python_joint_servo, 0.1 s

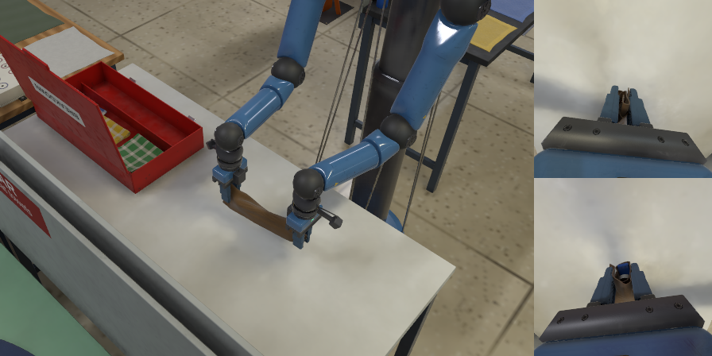R joints -12 19 77 0 -95 -80, 541 -119 87, 0 0 -100, -100 -3 0, 30. L joints -9 16 81 0 -96 -79, 529 140 87, 0 0 -100, 100 3 0, 19. Torso joints 827. Base. Camera 1305 679 1305, -52 -45 -72, -67 74 3
right.servo_j([-0.208, 0.323, 1.340, 0.000, -1.661, -1.396])
right.gripper.move(0.030)
left.servo_j([-0.166, 0.275, 1.410, 0.003, -1.681, -1.371])
left.gripper.move(0.019)
torso.move(0.827)
base.move(0.000, 0.000, 0.000)

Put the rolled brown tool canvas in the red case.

right.servo_j([-0.209, 0.291, 1.424, 0.004, -1.711, -1.385])
right.gripper.move(0.021)
left.servo_j([-0.170, 0.256, 1.476, 0.004, -1.732, -1.371])
left.gripper.move(0.009)
